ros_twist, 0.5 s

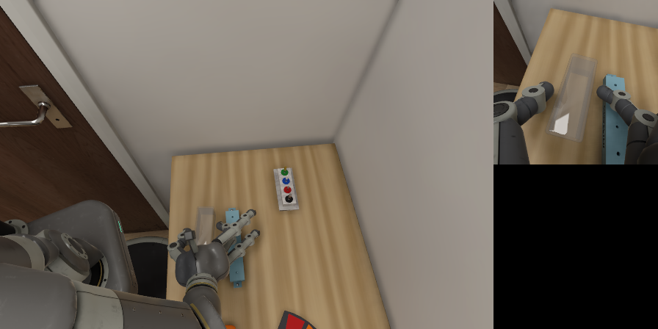R 354 -11 52, 24 75 -61, 96 -25 7, 61, tips 0 -44 176, 30 124 157, 0 41 178, -30 125 157. Camera 354 -250 763, 22 45 -87, 90 -44 0

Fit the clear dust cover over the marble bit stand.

twist: {linear: {x: 0.000, y: 0.000, z: 0.000}, angular: {x: 0.00, y: 0.00, z: 0.00}}
gripper: {position: 0.051}
thumb: {thumb_x: 0.000, thumb_y: 0.010, thumb_z: 0.000}
index: {index_x: 0.000, index_y: 0.000, index_z: 0.000}
middle: {middle_x: 0.000, middle_y: -0.010, middle_z: 0.000}
ring: {ring_x: 0.000, ring_y: 0.000, ring_z: 0.000}
